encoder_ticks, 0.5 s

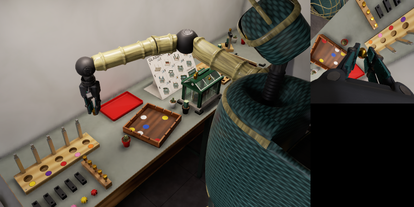R joints 99 -1 83 77 -79 -86 -57, 727 276 313, -1 -1 -100, 72 69 -2, 23. Torso joints 806. Base. Camera -239 676 1134, 61 -49 -62, -63 -78 0
3171,2040,2994,2923,1146,1070,1397,23,806,0,0,2048

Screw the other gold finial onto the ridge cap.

3171,2043,2992,2857,1148,1057,1266,0,806,0,0,2048
